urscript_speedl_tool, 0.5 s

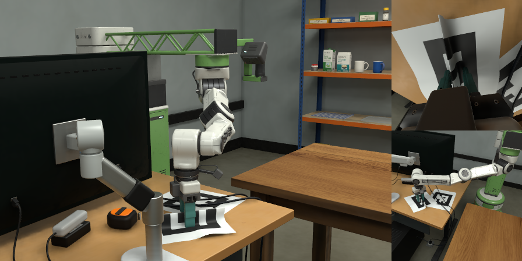R -32 497 1171, 0 100 0, -30 0 95, 30. Camera 1250, 0 20 98, 100 2 0

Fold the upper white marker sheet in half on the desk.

speedl(in_tool([0.001, 0.000, -0.037, 0.00, 0.00, 0.00]), a=5)
rq_move(175)
